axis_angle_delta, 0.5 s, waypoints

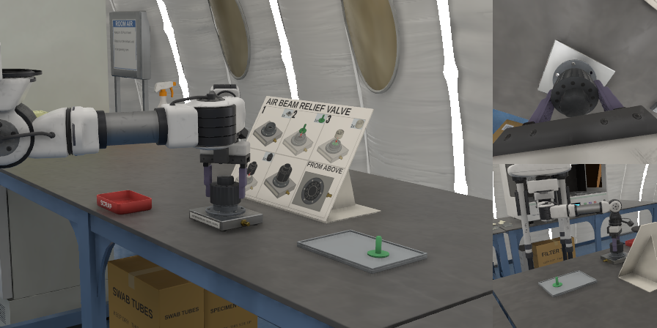R 731 314 75, 0 -1 -100, 84 -54 0, 71. Base. Camera 231 -1321 464, 31 93 -18, 95 -32 0

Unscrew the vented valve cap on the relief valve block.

position: 0.0 0.1 0.0; rotation: 0.00 0.01 1.00 59.5; gripper: 5.9
base: 0.0 0.0 0.0
